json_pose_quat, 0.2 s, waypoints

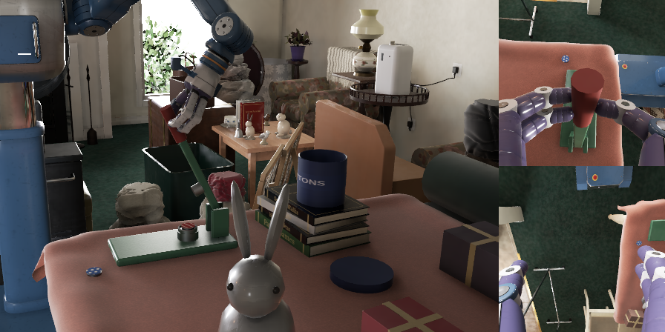R 548 -225 502, 0 0 -100, 0 100 0, 126, tips 0 -75 146, 12 74 147, -12 74 147. L 623 300 276, 0 -58 -82, -100 -1 0, 20, tips 0 22 129, 12 -16 131, -12 -16 131. Camera 1815 -27 572, -88 37 -29, 39 92 1
{"right": {"position": [0.548, -0.225, 0.502], "rotation": [0.002, 0.000, -1.000, 0.000], "gripper": 0.126, "thumb": [0.000, -0.075, 0.146], "index": [0.012, 0.074, 0.147], "middle": [-0.012, 0.074, 0.147]}, "left": {"position": [0.623, 0.300, 0.276], "rotation": [0.214, 0.676, -0.672, 0.213], "gripper": 0.020, "thumb": [0.000, 0.022, 0.129], "index": [0.012, -0.016, 0.131], "middle": [-0.012, -0.016, 0.131]}}

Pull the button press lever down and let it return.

{"right": {"position": [0.547, -0.225, 0.503], "rotation": [0.001, 0.000, -1.000, 0.000]}, "left": {"position": [0.620, 0.268, 0.256], "rotation": [0.160, 0.690, -0.687, 0.164], "gripper": 0.005, "thumb": [0.000, 0.018, 0.127], "index": [0.012, -0.011, 0.128], "middle": [-0.012, -0.010, 0.128]}}
